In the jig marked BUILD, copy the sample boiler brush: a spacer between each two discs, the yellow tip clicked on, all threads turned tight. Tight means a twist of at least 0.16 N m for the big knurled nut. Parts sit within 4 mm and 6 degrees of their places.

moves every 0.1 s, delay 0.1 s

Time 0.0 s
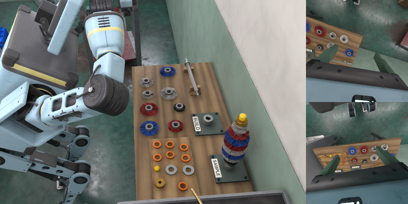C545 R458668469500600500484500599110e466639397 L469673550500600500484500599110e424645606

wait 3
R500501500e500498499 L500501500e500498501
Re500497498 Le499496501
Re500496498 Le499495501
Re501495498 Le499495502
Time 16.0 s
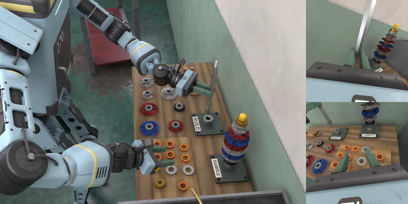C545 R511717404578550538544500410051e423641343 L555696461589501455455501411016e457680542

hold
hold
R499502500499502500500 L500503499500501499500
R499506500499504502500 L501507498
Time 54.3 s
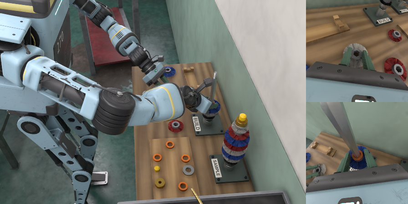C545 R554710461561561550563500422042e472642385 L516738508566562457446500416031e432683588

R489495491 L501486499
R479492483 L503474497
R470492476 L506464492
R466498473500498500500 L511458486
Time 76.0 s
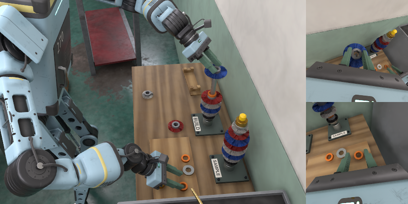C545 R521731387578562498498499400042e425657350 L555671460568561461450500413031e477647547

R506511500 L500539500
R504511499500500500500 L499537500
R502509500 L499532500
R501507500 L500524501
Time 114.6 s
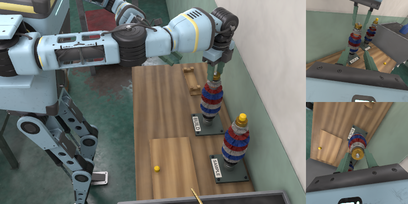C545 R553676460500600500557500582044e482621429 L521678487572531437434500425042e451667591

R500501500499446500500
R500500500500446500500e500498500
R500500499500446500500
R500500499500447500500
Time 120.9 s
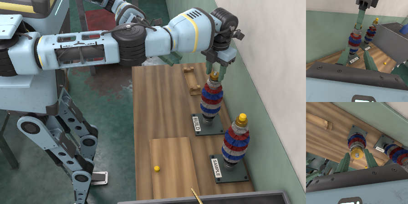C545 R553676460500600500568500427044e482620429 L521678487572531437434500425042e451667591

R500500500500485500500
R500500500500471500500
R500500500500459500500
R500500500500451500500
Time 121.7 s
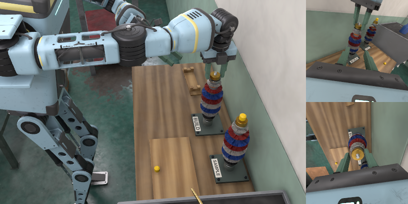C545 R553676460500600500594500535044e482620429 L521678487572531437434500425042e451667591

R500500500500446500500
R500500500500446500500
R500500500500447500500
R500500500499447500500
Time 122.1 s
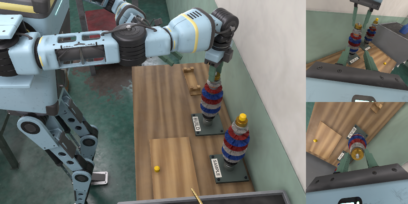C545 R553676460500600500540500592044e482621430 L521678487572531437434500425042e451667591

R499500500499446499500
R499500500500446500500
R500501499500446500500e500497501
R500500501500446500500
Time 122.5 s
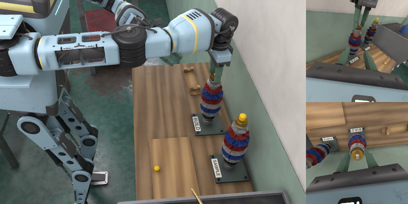C545 R552677460500600500462500592044e482621429 L521678487572531437434500425042e451667591

R500499500500446500500
R500501500500446500500
R501500500500446500500
R500500500500446500500
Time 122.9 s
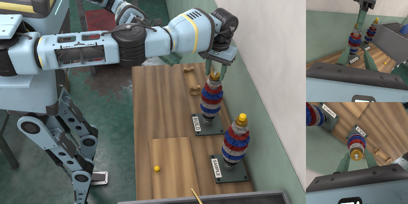C545 R553676460500600500407500537044e482621430 L521678487572531437434500425042e450667591

R500500500499447500500
R500500500499446499500
R500500501500446500500e501497496
R500500499500446500500
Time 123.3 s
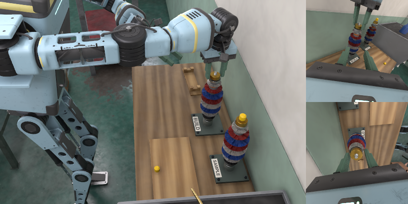C545 R552676461500600500409500459044e482621429 L521678487572531437434500425042e451667591

R500500499500447500500
R501498500500446500500
R500500501500446500500
R500501501500449500500
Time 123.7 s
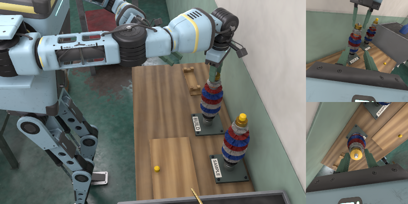C545 R553676461500600500466500406044e482621429 L521678487572531437434500425042e451667591

R500500499500462500500
R500500499500477500484
R500500500500489500500
hold
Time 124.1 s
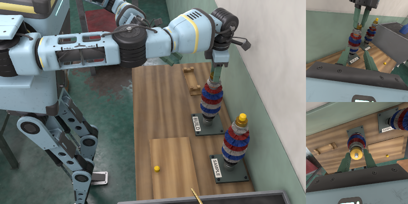C545 R553676460500600500505500400034e482621429 L521678487572531437434500425042e451667591

hold
hold
R500500500500500500493
R500500500500500500504
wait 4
R500500500500514500500e499497500
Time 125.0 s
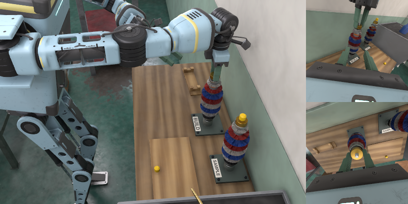C545 R553676460500600500506500400034e482621429 L521678487572531437434500425042e451667591

R500500500500530500500
R500501499500542500500
R500501499500549500500
R500500499500552500500
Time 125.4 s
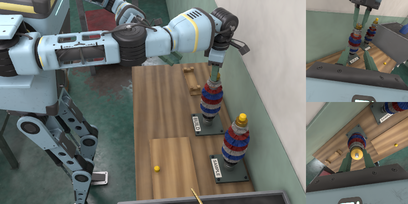C545 R553676461500600500451500413034e482621429 L521678487572531437434500425042e451667591

R500500499500552500500
R500500499500552500500e499498501
R500500499500553500500
R500500499500553500500
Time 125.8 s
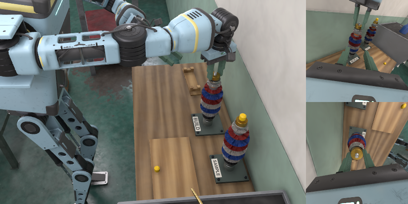C545 R553676461500600500404500473034e482621430 L521678487572531437434500425042e451667591

R500500499500552500500
R499500499500553500500
R499500499500553500500
R500500499500553501500e500498501
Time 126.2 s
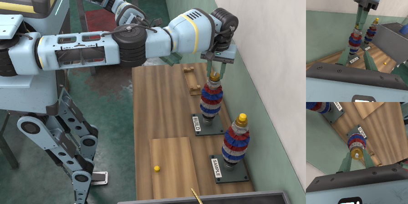C545 R553676460500600500412500548034e482621428 L521678487572531437434500425042e451667591

R500500500500553501500
R499500500500552500500
R499500500500552500500
R500500500500553501500
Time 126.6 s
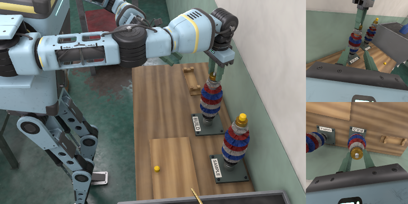C545 R553676460500600500472500596034e482621428 L521678487572531437434500425042e451667591

R500500500500553501500e499498504
R499500501500552500500
R500500500500552500500
R500500500500553500500
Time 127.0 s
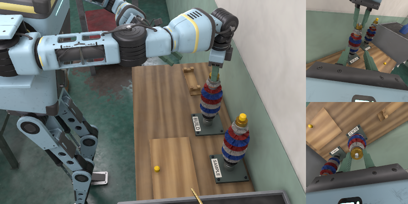C545 R553676460500600500547500588034e482621429 L521678487572531437434500425042e451667591

R500500500500553500500
R500500500500553500500e499498500
R500500500500552500500
R500500500500552500500
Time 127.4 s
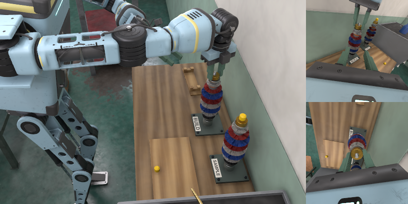C545 R553676460500600500596500529034e482620429 L521678487572531437434500425042e451667591

R500500500500553500500
R500500500500553500500
R500500500500551500500
R499500500500545500500e499497501
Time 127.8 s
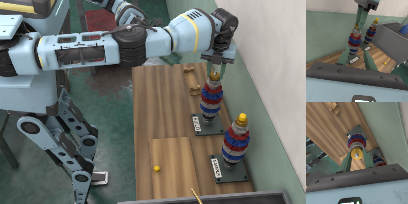C545 R553676460500600500589500454034e482621429 L521678487572531437434500425042e451667591

R499500500500536500510
R500500500500521500500
hold
hold
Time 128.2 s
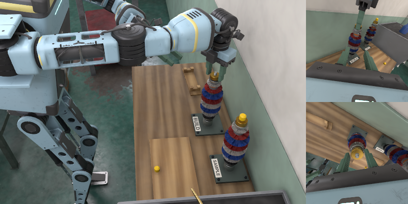C545 R553677460500600500568500427044e482620429 L521678487572531437434500425042e450667591

R500500500500497500500
R500500499500485500500
R500500499500471500500
R500500500500459500500
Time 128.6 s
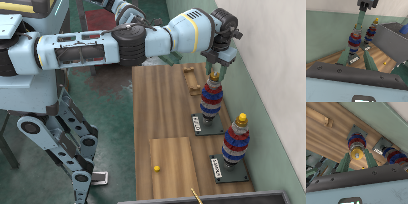C545 R553677460501600500582500443044e482620429 L521678487572531437434500425042e451667591

R500500500500451500500
R500500500500447500500
R500500500500446500500
R500501500500446500500e501498499
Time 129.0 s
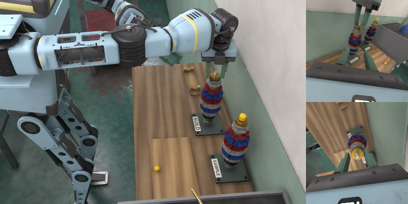C545 R553676460500600500599500516044e482621429 L521678487572531437434500425042e451667591

R500500500500446500500
R500500500500446500500
R500499501500446499500
R500500500500447499500
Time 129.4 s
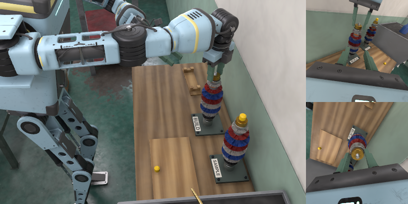C545 R553677461500600501557499582044e482621428 L521678487572531437434500425042e451667591

R500500499499447500500
R500500500499446500500
R500500501500446500500e499498502
R500500500500446500500
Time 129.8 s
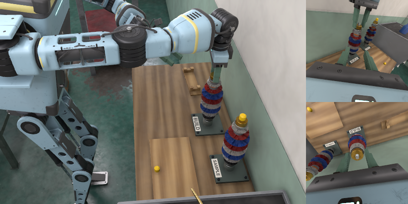C545 R553677460500600500481500598044e482621429 L521678487572531437434500425042e451667591

R500500500500446500500
R500501500500447500500
R500500500500446500500
R500500500500446500500
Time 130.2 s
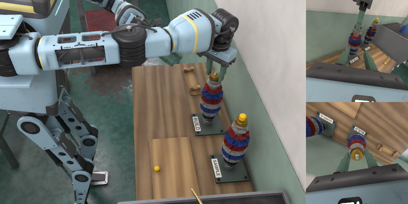C545 R553677460500600501417499555044e482621430 L521678487572531437434500425042e451667591

R500500500499446499500
R499500500499446499500e500497498
R500500500500446500500
R500499500500446500500
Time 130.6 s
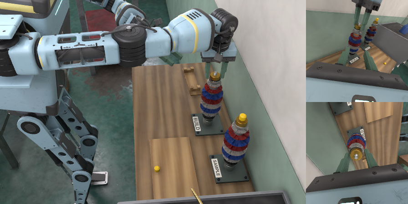C545 R553676460500600500402500478044e482620430 L521678487572531437434500425042e451667591

R500502500500446500500
R501500500500446500500
R500500500500447500500
R499500500500447500500e501498495
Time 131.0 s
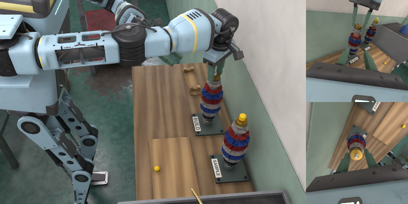C545 R553677460500600500447500415044e482621430 L521678487572531437434500425042e450667591

R500500500500447499500
R501500500500454499500
R501499500500464500484
R500500500500479500500
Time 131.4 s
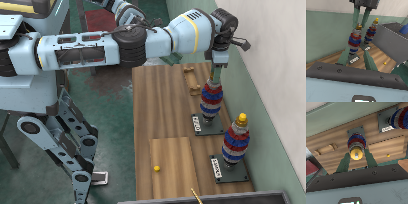C545 R553677460500600500512500401036e482621429 L521678487572531437434500425042e451667591

R500500500500492500500
hold
hold
R500500500500501500493
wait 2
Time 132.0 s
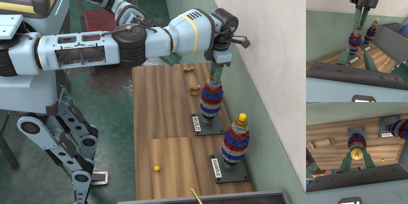C545 R553677460500600500519500402034e482621429 L521678487572531437434500425042e451667591

R500500500500514500500
R500500500500530500500
R500500500500543500500
R500500500500550500500
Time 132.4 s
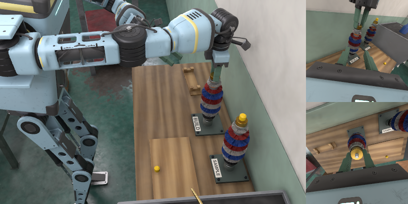C545 R553677460500600500490500401034e482621429 L521678487572531437434500425042e451667591

R500500499500553500500e500497500
R500500499500554500500
R500500499500553500500
R500500500500554501500
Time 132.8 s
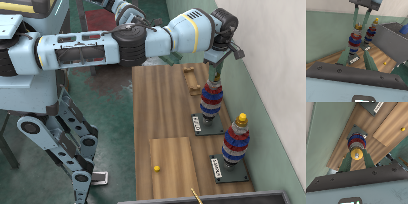C545 R553677460500600500423500437034e482621429 L521678487572531437434500425042e451667591

R499500500500554501500
R499500500500554500500
R499500499500554500500
R499500499500554501500e500497501
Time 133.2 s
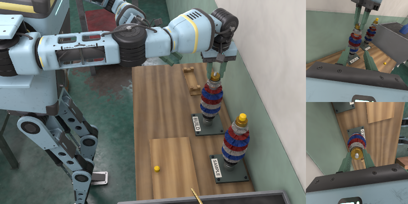C545 R553677461500600500401500512034e482621429 L521678487572531437434500425042e451667591

R499500499500554501500
R499500500500554500500
R499500500500554500500
R500500500500554501500
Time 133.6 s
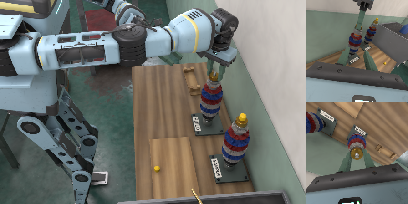C545 R553677460500600500439500579034e482621429 L521678487572531437434500425042e451667591

R500500500500554501500
R499500500500553500500
R499500500500553500500e500497495
R500500500500554500500
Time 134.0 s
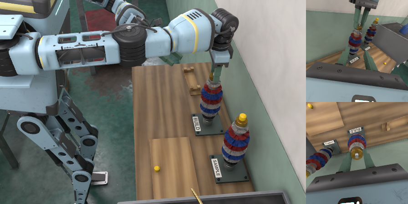C545 R553677460500600500514500599034e482621429 L521678487572531437434500425042e451667591

R500500500500554500500
R500500500500554500500
R500500499500554500500
R500500499500554500500
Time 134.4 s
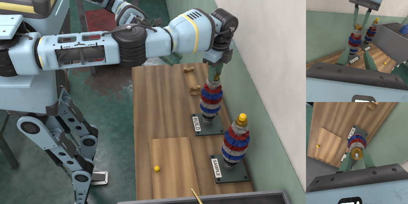C545 R553677460500600500581500559034e482621429 L521678487572531437434500425042e451667591

R500500500500554500500e499497501
R500500501500554500500
R500500501500554500500
R500500500500553500500
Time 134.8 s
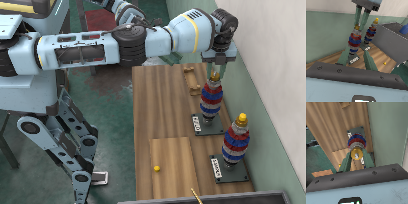C545 R553677460500600500599500483034e482621429 L521678487572531437434500425042e451667591

R500500499500547500500
R500500499500537500510
R500500500500521500500
R500500500500507500500
